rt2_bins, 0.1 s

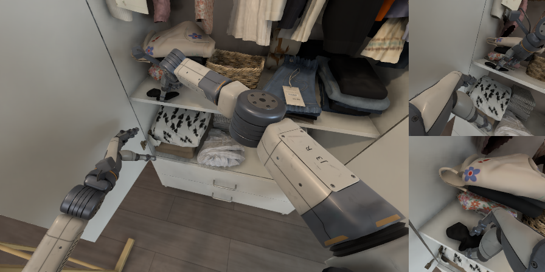R 670 99 873, 17 38 -91, 97 -24 8, 32, tips 15 5 124, 23 46 124, 7 56 126, -10 40 66, -21 39 60. L 454 165 818, 59 -61 -53, -80 -53 -27, 96, tips 15 12 123, 21 -106 124, 4 -106 125, -13 -107 122, -28 -104 102. Camera 117 -7 1231, 65 -5 -76, -8 -100 0

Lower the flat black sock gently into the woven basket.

0 128 128 128 128 128 128 213 128 128 128 128 128 128 128 128 128 128 128 128 128 128 128 128 128 128 128 128 128 0 128 128 128 128 128 128 128 128 128 128 128 128 128 128 128
